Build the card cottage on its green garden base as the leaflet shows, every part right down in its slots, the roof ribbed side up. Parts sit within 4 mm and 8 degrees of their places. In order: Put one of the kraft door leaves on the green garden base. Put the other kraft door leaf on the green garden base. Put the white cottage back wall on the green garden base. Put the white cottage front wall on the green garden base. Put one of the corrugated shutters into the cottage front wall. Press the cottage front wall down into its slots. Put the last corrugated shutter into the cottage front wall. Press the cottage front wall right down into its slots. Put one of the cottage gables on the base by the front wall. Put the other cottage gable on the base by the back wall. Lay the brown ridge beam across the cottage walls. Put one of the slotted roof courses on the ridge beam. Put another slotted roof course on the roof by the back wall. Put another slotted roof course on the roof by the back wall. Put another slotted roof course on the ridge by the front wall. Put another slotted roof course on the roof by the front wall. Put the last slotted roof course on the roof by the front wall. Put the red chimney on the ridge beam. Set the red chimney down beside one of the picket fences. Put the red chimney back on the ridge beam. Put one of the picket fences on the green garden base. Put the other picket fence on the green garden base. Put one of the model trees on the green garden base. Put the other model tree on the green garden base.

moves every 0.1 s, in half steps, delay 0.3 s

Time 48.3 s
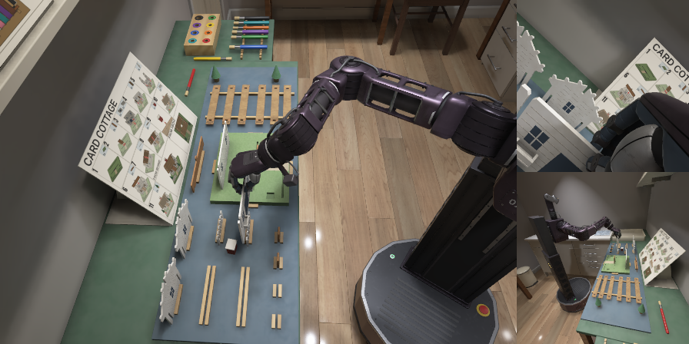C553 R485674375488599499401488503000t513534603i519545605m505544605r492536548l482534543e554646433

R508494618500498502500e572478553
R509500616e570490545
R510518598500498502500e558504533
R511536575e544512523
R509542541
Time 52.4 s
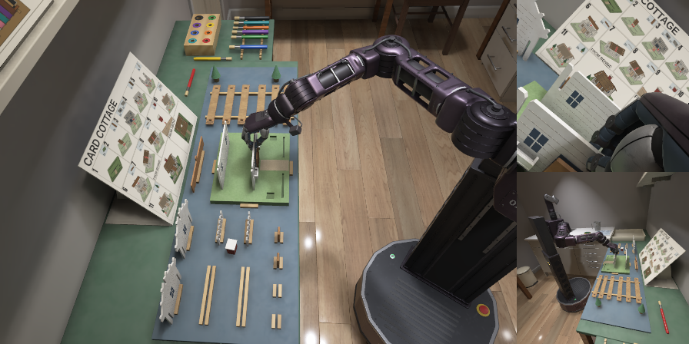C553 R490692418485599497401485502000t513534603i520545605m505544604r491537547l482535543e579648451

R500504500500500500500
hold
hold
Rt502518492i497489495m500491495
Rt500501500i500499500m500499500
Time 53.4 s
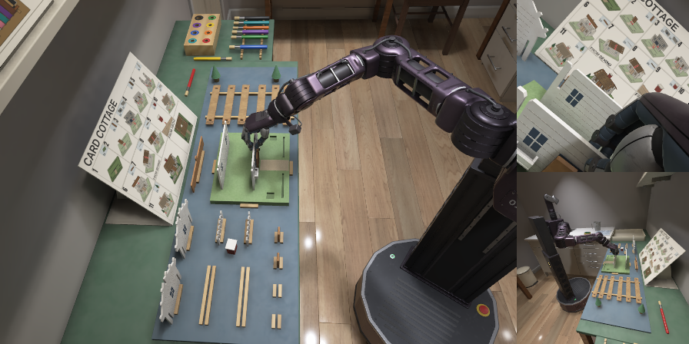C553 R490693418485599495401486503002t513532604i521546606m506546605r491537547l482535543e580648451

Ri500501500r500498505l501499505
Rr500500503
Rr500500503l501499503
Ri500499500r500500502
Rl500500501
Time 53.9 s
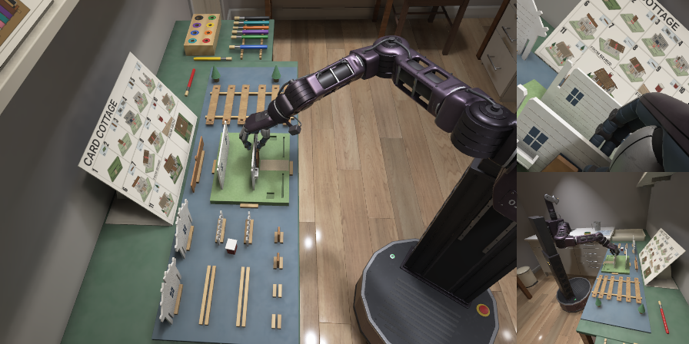C553 R490693419485599495401486503015t513526604i520553605m505553605r491534553l482533548e580648451

R502494498l500500501
R502488498r500499501
R502482498t500500501
R501480496e498502498
R501482496
hold
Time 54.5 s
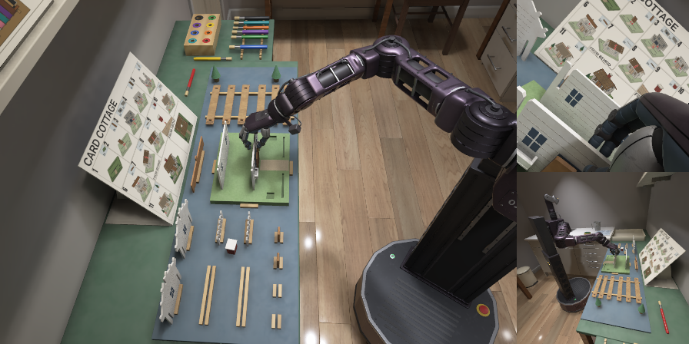C553 R490692419485599495401485503014t513526604i520553605m505553605r491534555l482533550e580648451

hold
hold
Rt500499500i500502501m500499500
Rt500492501i499511502m499494496
Rt500479502i498523502m499485481
Rt500470499i496529498m500484467
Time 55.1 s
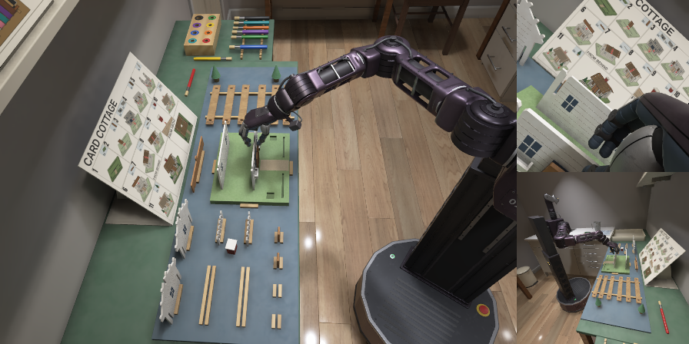C553 R490689418485599495401486503015t512525605i520553606m505553605r491534555l482533550e580648451

Rt501473497i494524496m501493469
Rt500484496m501499482
Ri497506498m500499493
Rt500498499m500500495
Ri499500500
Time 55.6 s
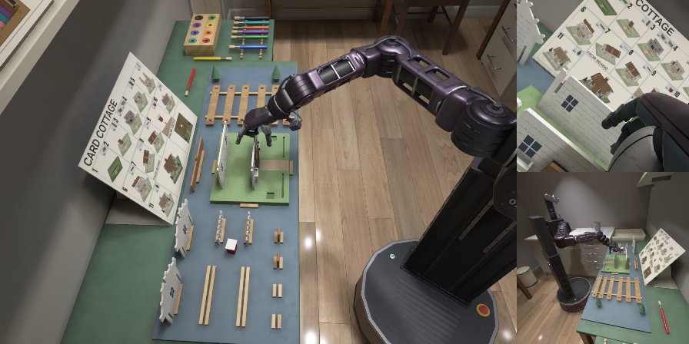C553 R490689418485599495401486503058t513492604i514588604m505537567r491534555l482533550e580648451

Rt502499500
hold
Rt499500500
R501496496t498514501i500491501
R503484491502496502500t499517501i500489501
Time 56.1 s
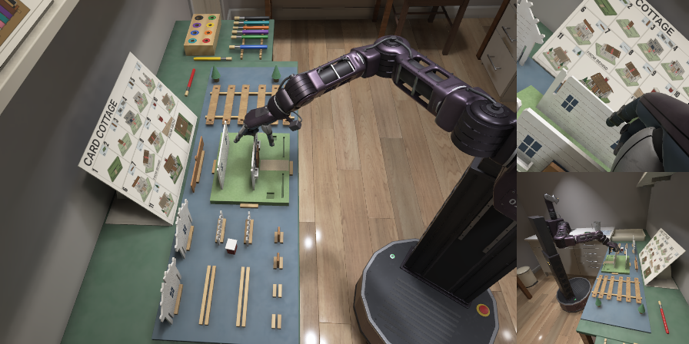C553 R490689418485599495401486503061t514490603i513589604m505537563r491534555l482533550e580648451

R505478479505488503500t500514501i500486501
R510480464509476507500t500513500i500487500
R514490449513466508500t500513500i500487500
R517500442515462508500t500506500i500488500
R516506440515462508500t500502500i500495500
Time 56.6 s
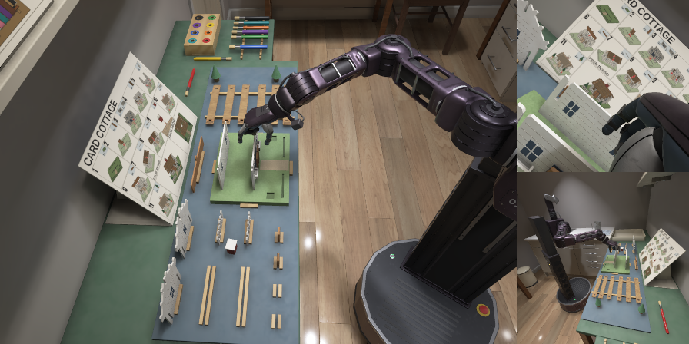C553 R491686415484599497402483495034t513508605i513572605m505537563r491534555l482533550e580647451

R517510442515462508500t500501500i500496500e493502497
R517510442515462508500t500503500
R517510442513460508500i500496500
R517510442515460508500t501511498i501488498m500500498r500500499l500500499
R517510442515462508500t500501500i500501500m500500499r501500500l501500500
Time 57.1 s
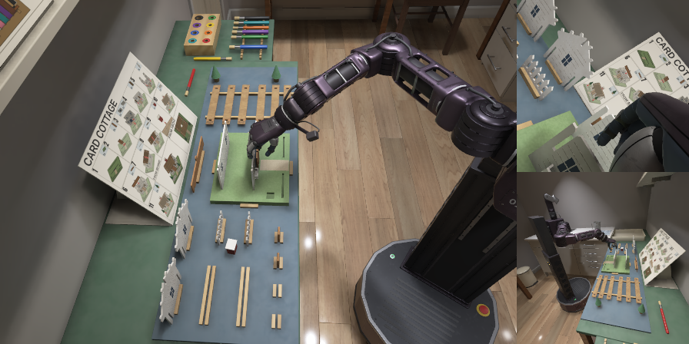C553 R494687403478597503408480465021t513515605i513561605m505537563r491534555l482533550e579646451

R517510442515462508500m500500501
R515510443513462508500i499506501m500500501r500500501l500500501
R517510444513462508500
R517510444513462508500
R517510444515462508500e475496486
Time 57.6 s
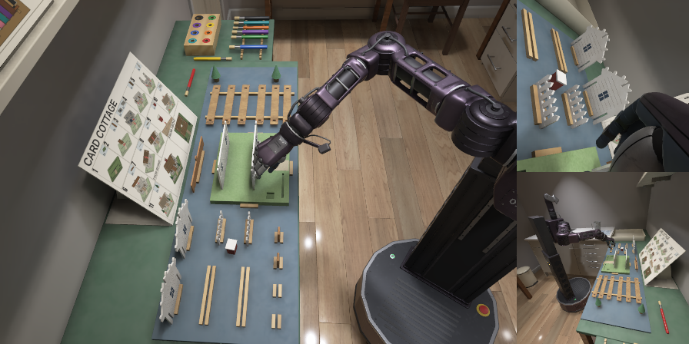C553 R498690389469595507428481433017t513519605i513560605m505537562r492534555l482533550e575643449

R517510442515462508500
R517512442515462508500
R517514442515460508500
R517514444514462510500
R517518446514462510500
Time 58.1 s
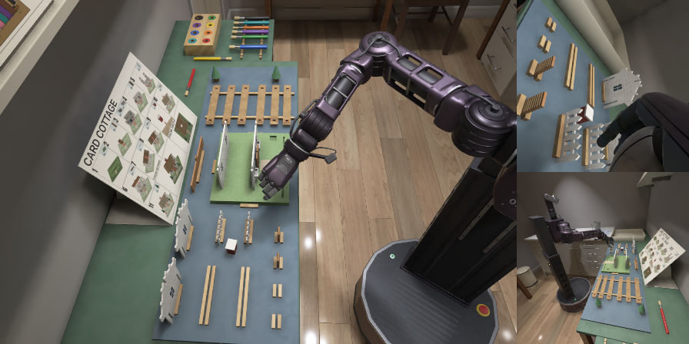C553 R502692376460591507455487412018t513518605i513561606m505537562r492534556l482533551e569642445

R517526446513464508500
R516536449513466506500
R513540457511472506500
R507540472509480505500
R506532487
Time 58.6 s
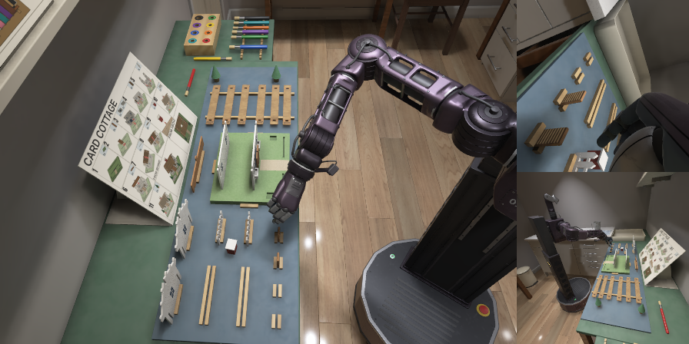C553 R505697364452588504482495402018t513518605i513561606m505537562r492534556l482533551e562640440

R503518495
hold
hold
R500506498
R500514498
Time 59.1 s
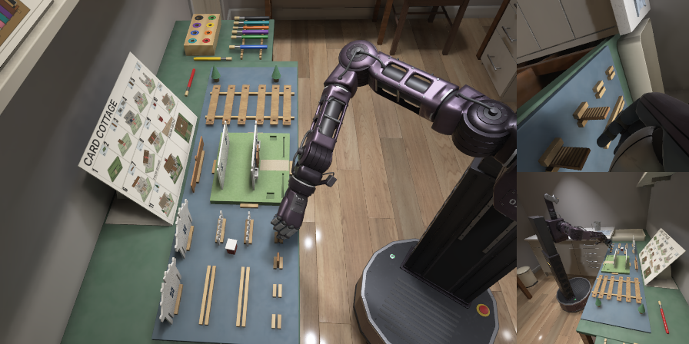C553 R506704359450586503494500400018t513518605i513561606m505537562r492534556l482533551e557641436

R500520498502502500500
R502520500
R502512498
hold
hold
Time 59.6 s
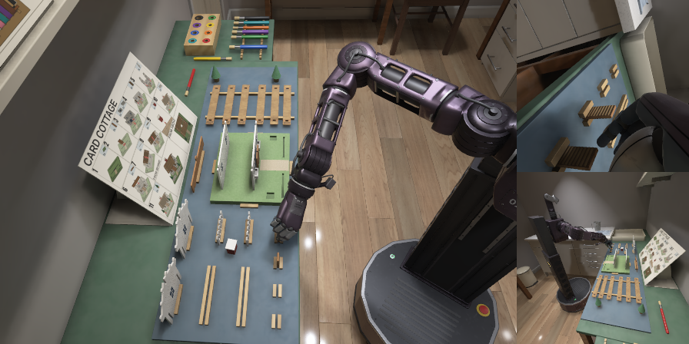C553 R506707359450587504493501400018t513518605i513561606m505537562r492534556l482533551e556642435

Rt500506500i500494500
hold
Rt500506500i500493500
Rt500505500i501493500
Rt500502499i500496499l500500499
Rt500507498i501492497m500500498r500500498l500500498
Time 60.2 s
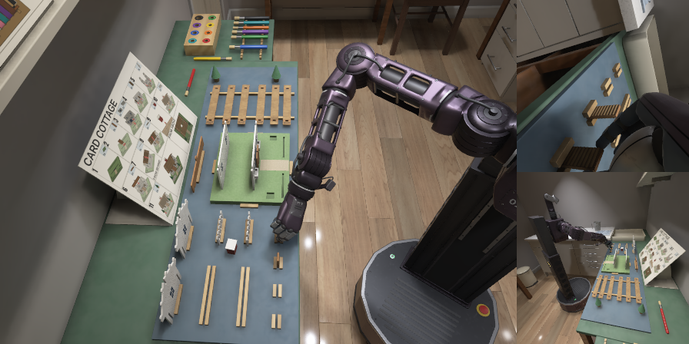C553 R506708359450587504493501400012t513522605i513557606m505537562r492534556l482533551e555642434

Rt501510497i502491497m500500497l501500498
R502492500i501492497r500500497l501501498
R502482498t501511497i501491497m500500497l501501498
R502476498r500500498l501500498
R502478498t501509498m500500497r500500498l500500498
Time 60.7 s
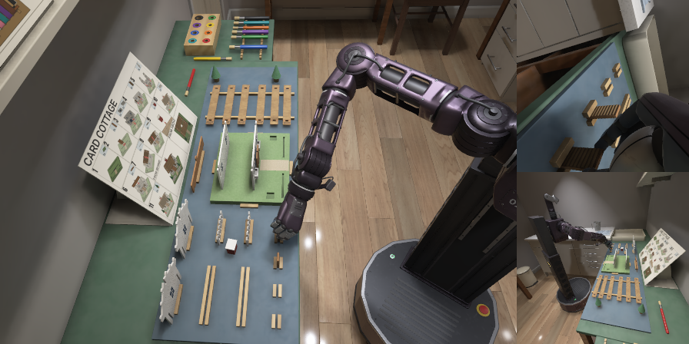C553 R506708359450587504493501400009t513523605i513554605m505537560r492534554l482533549e556642435

R502486500
Rm500500497r500500498l500500498
hold
Rt501510498m500500498r500500498l500500498
hold
